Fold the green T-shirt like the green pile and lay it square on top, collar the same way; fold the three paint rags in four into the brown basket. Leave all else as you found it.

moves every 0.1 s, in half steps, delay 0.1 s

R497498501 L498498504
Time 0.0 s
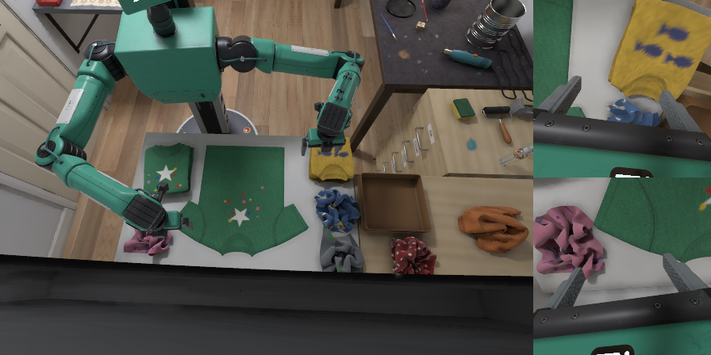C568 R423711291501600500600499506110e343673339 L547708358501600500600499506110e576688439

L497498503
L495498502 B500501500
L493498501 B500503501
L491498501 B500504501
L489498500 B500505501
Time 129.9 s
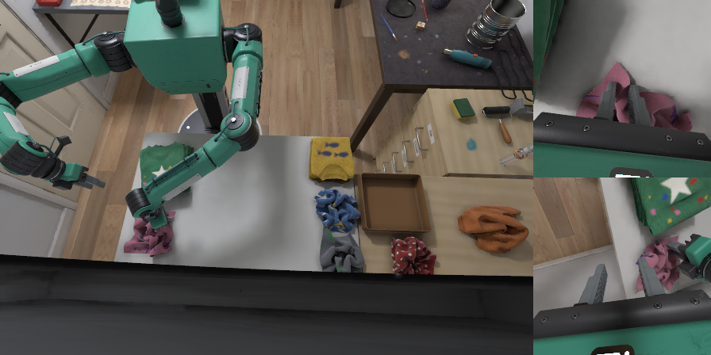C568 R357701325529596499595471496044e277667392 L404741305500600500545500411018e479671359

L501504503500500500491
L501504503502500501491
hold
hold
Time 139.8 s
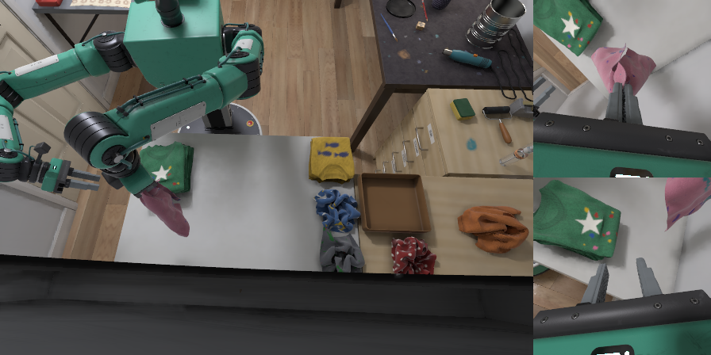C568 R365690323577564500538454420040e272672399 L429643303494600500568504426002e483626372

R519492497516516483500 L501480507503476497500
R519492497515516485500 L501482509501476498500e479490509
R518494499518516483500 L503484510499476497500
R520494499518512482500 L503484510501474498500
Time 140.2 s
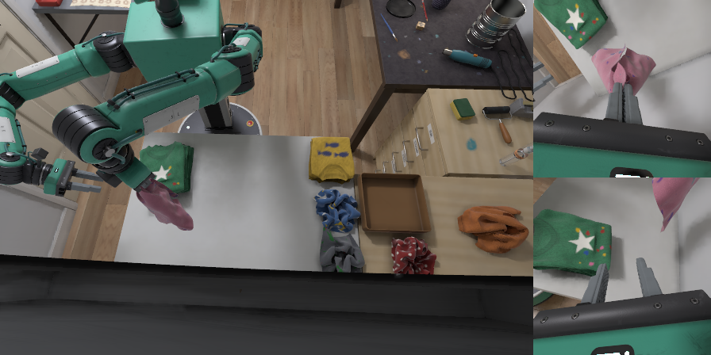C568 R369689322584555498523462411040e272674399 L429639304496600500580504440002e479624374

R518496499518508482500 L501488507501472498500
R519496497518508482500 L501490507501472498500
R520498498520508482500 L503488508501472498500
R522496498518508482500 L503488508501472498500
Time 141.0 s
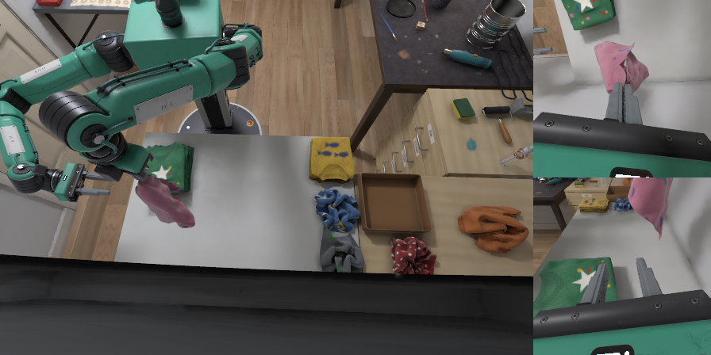C568 R377689320596529499503486401040e273680398 L429635306499600500597501476002e476621376

R523500496518508482500 L503494508501472498500
R520502499514506486500 L504496506501478498500e485496505
R513500499510506491500 L502498505501486498500
L502496505498492499500
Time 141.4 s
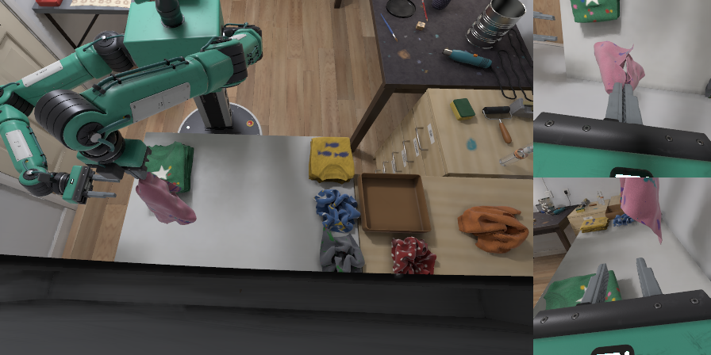C568 R381689319598519497497499400040e273682397 L429635306500600500600500494002e474620377

R503496503501500498500 L502498505
R503496503
hold
hold
hold
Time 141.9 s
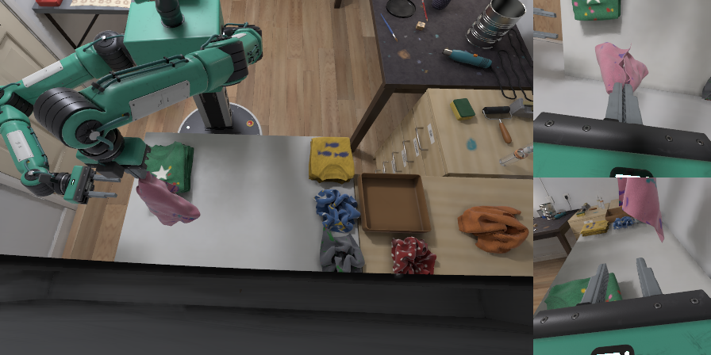C568 R382689319598517497497500400040e273683397 L428634307500600500600500496002e475620377

hold
L504498506
hold
hold
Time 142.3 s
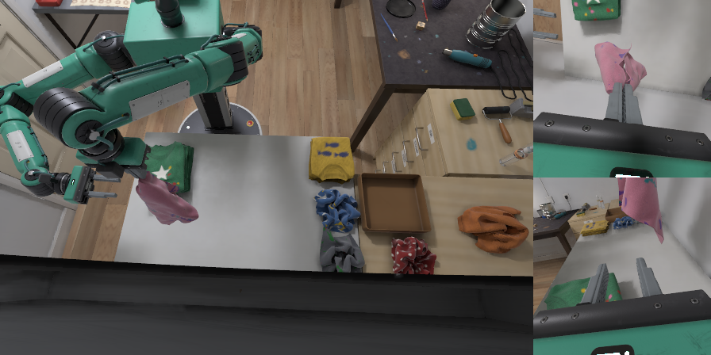C568 R382689319598517497497500400040e273683397 L428634307501600500600499496002e475620377

hold
hold
hold
B501505500
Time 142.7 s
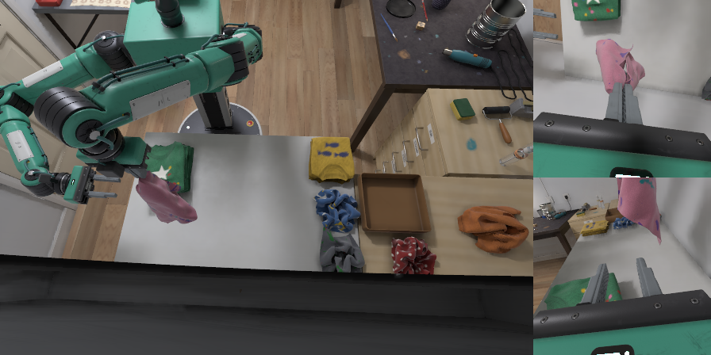C568 R382689319598517497497500400040e273683397 L429634307500600500600500496002e475620377

B503516500
L507500503 B505528499
B507539499
R507498503500500500500 B509549500
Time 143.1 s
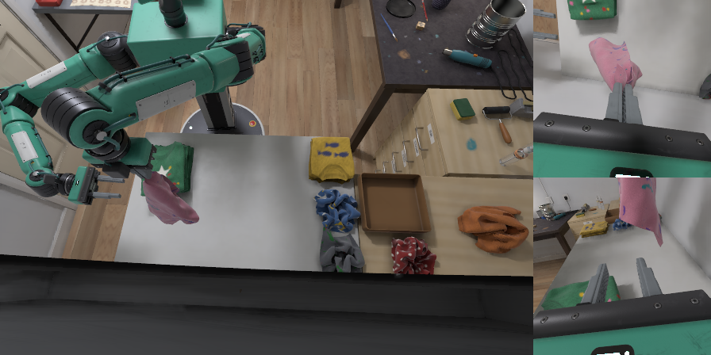C568 R387689318598517497497500400040e280683396 L434634306501600500600499496002e482620376

B511556500
B512561499
B512563499
B512564500
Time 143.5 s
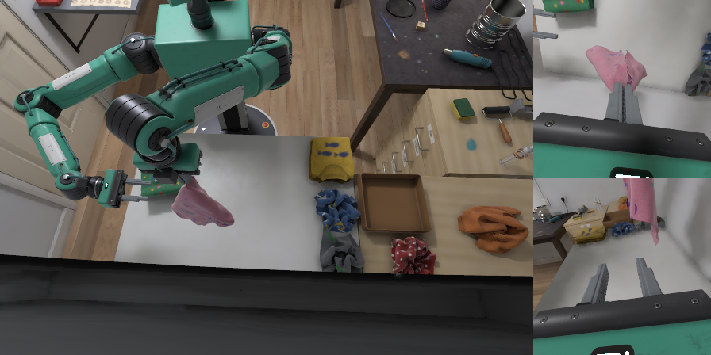C568 R411689315598517497497500400040e303683393 L458634303500600500600500496002e505620373

B512562500
B511557500
B509550500
B508541500
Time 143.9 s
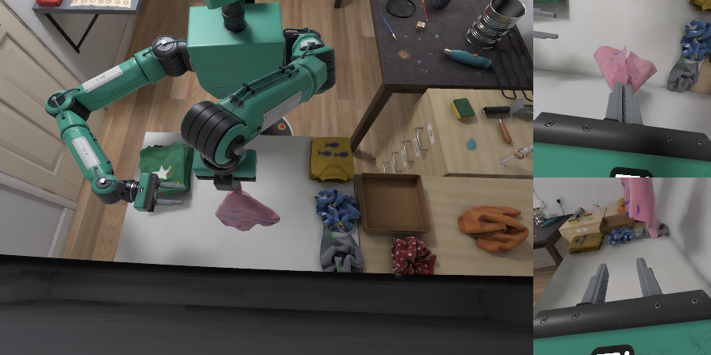C568 R438689312598517497496500400040e329683390 L485634300500600500600500496002e531620370

B506530499
B503518500
hold
hold
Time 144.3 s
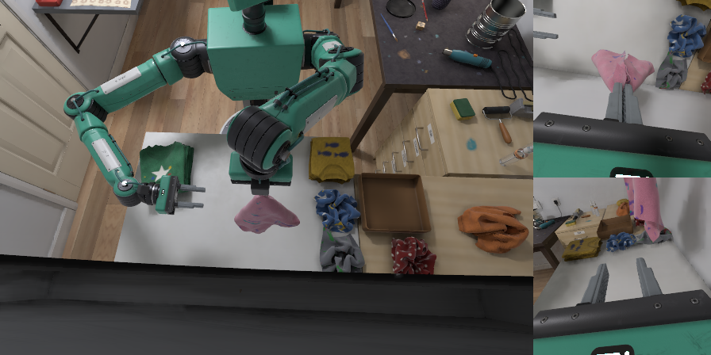C568 R452689310598517496496500400040e343683389 L498634298500600500600500496002e545620368

hold
R502498501
hold
hold
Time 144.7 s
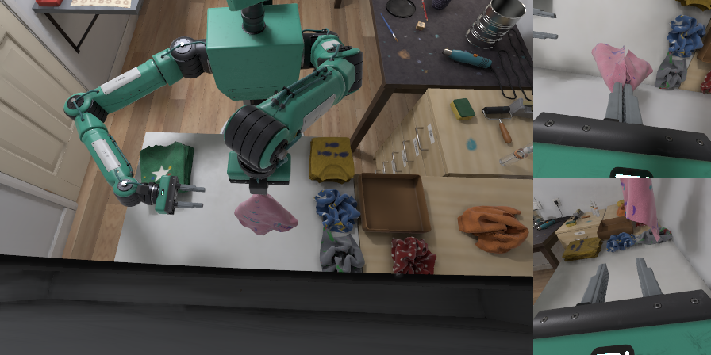C568 R451689310599517496496500400040e343683389 L497634298501600500600499496002e545620368

hold
hold
hold
hold
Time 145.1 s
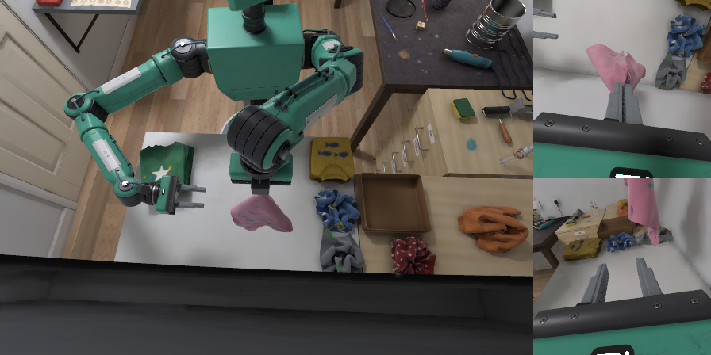C568 R451689310598517496496500400040e343683388 L498634298500600500600500496002e545620368

hold
hold
hold
hold
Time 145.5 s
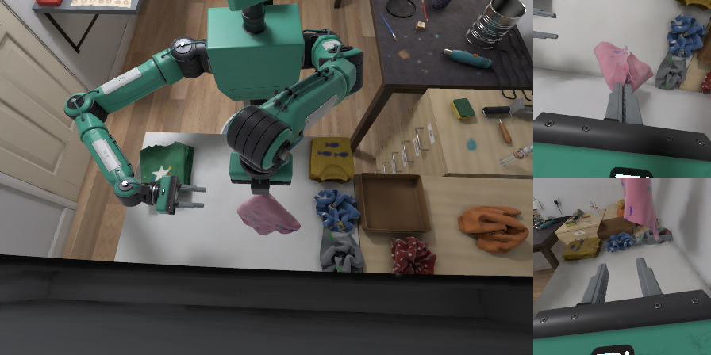C568 R451689310598517496496500400040e343683388 L498634298500600500600500496002e545620368

hold
hold
hold
hold
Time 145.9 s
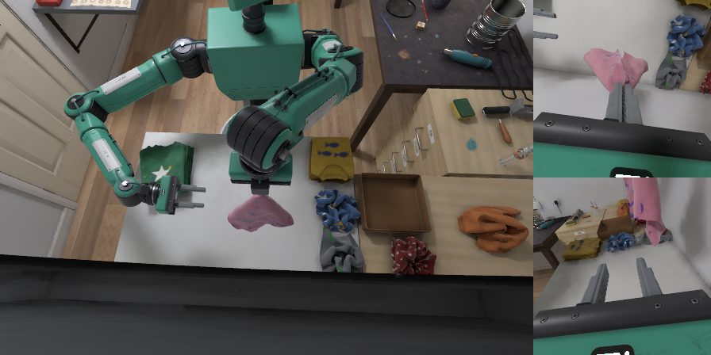C568 R451689310598517496496500400040e343683388 L498634298500600500600500496002e545620368

hold
hold
hold
hold
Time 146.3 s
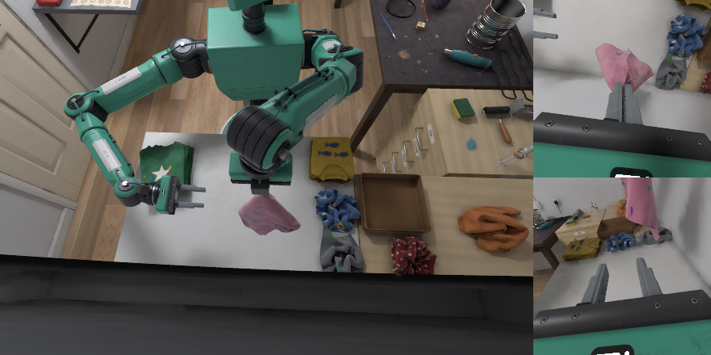C568 R451689310598517496496500400040e343683388 L498634298500600500600500496002e545620368

hold
hold
hold
hold
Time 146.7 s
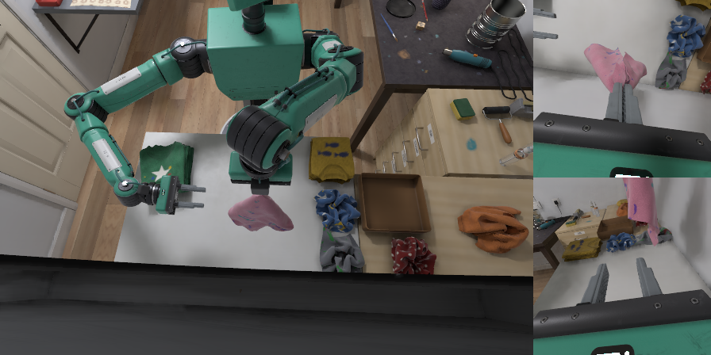C568 R451689310598517496496500400040e343683388 L498634298500600500600500496002e545620368

hold
hold
hold
hold
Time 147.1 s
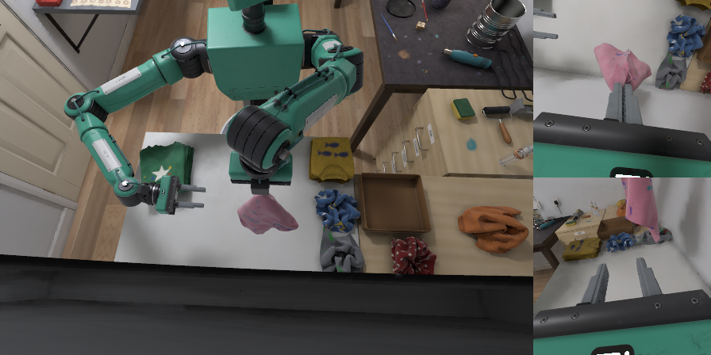C568 R451689310598517496496500400040e343683388 L498634298500600500600500496002e545620368

hold
hold
hold
hold
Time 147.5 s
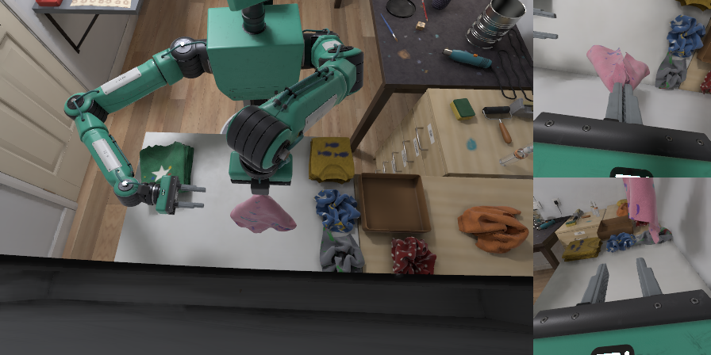C568 R451689310598517496496500400040e343683388 L498634298500600500600500496002e545620368

hold
hold
hold
hold
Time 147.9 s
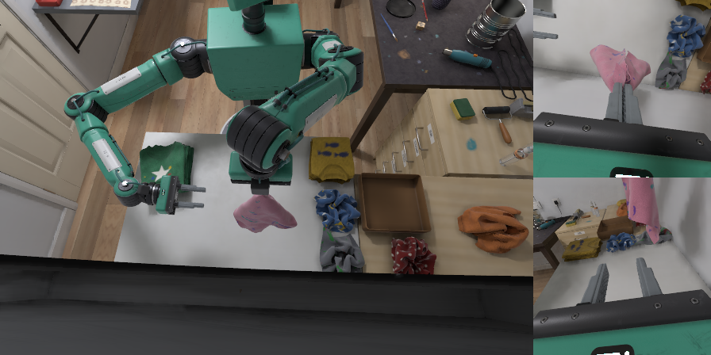C568 R451689310598517496496500400040e343683388 L498634298500600500600500496002e545620368

hold
hold
hold
hold
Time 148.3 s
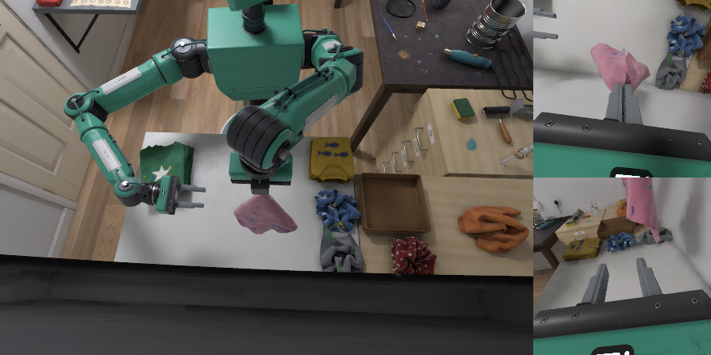C568 R451689310598517496496500400040e343683388 L498634298500600500600500496002e545620368

hold
hold
hold
hold
